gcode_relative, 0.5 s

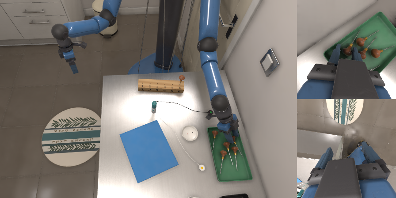R 586 -347 887, 5 -1 -100, -71 -71 -3, 94. L 638 587 825, 25 61 -75, 93 -38 0, 38. Base. Camera 1092 290 1757, -46 -16 -87, -37 93 2

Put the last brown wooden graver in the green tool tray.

T2 G91 G1 X-5.9 Y-11.3 Z41.2 A2.0 B2.2 C-3.5 S38.5
